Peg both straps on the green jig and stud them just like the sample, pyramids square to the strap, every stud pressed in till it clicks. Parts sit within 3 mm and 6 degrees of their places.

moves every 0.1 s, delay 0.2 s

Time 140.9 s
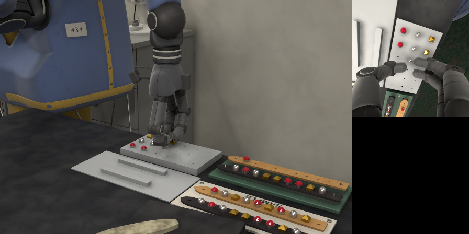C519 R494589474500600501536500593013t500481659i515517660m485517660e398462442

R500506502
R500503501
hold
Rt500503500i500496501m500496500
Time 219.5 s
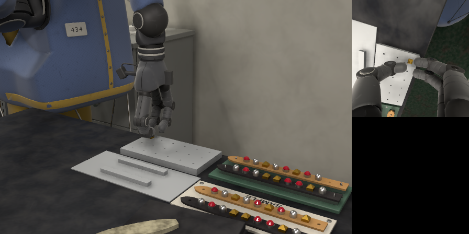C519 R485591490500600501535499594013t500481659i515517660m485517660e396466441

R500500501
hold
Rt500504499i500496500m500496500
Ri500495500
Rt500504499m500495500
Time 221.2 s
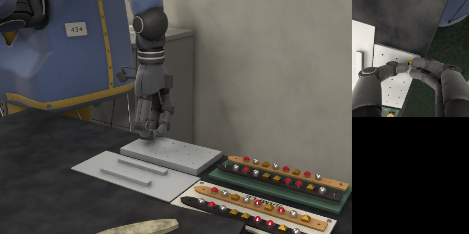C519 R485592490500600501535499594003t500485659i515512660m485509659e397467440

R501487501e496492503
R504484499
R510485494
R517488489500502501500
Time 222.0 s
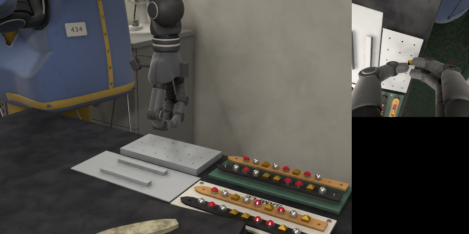C519 R495584482499600501538500593003t500486659i515513661m485509659e400463442

R540499473499504499500e526505505
R541498472499504499500e527506505
R541498472499504499500e529506506
R541499473499503499500e531507508
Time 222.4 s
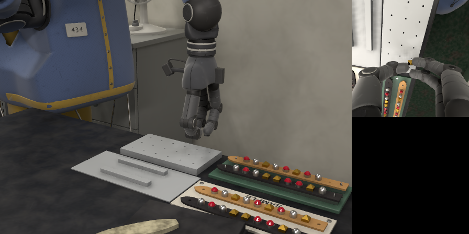C519 R514584469499600501543500590003t500486659i515513661m485509659e412464445

R541499473499503499500e532508509
R541499472499504499500e534509510
R540499472499504499500e536509512
R541499472499504499500e538511514
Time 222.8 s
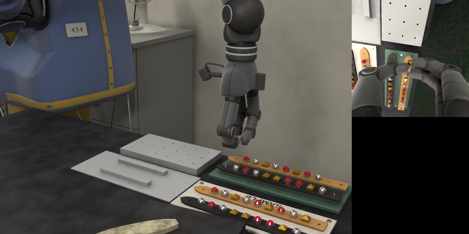C519 R532584457499600501548499588003t500486659i515513661m485509659e426466449

R541499473499504499500e540513516
R541499473499504499500e542515518
R540499473498503499500e544516521
R539499474498503499500e546518524
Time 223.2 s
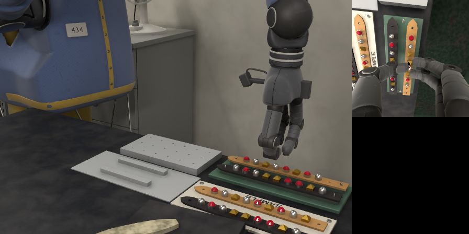C519 R551584443499600502553499585003t500486659i515513661m485509659e443470456

R534500478499503499500
R526500483499503499500
R518502488
R512502492498501500500
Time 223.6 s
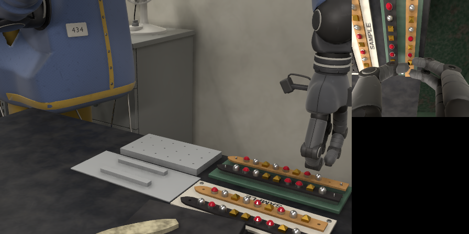C519 R567585432500600502557499582003t500486659i515513661m485509659e461476466

R507502496
R505500499
R502499500
R500499501
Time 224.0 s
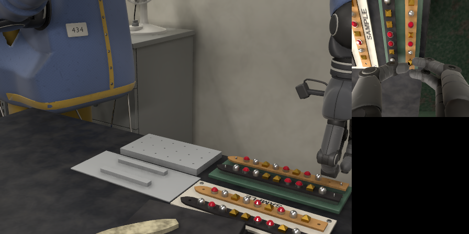C519 R572586428499600501558500581003t500486659i515513661m485509659e470481471

hold
hold
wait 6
R498498502
hold
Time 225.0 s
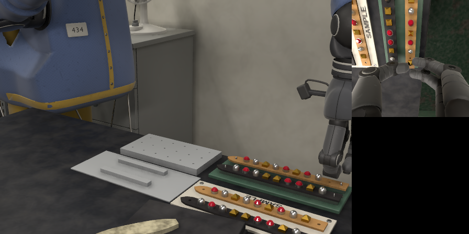C519 R572586428500600500558500581003t500486659i515513661m485509659e471482471

hold
R500499501
Ri500495498
R498502502
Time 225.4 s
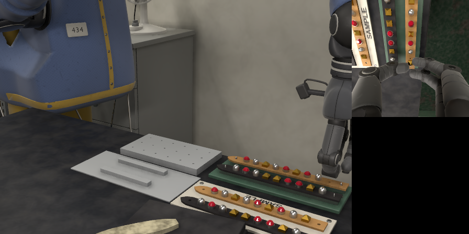C519 R572586428500600500558500581003t500486659i515513661m485509659e470481471

R496504503500501500500
R497505502
R498504501
R499503502
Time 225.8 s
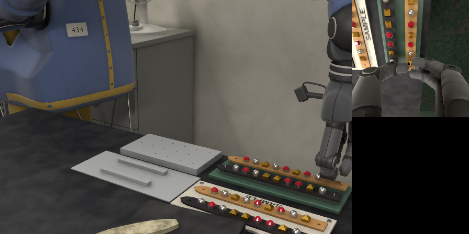C519 R571587429500600500559500581003t500486659i515512661m485509659e469482470

R500502502
R500502502
R499502501
R499500501
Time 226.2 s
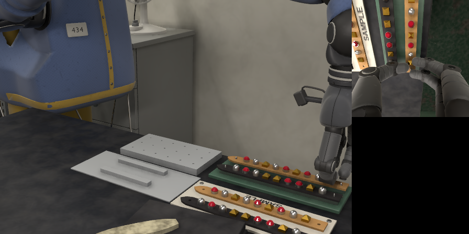C519 R571589429500600500559500581003t500486659i515512661m485509659e469483469

hold
hold
R499499501500503500500
R499499501500506500500t500502499i500497498
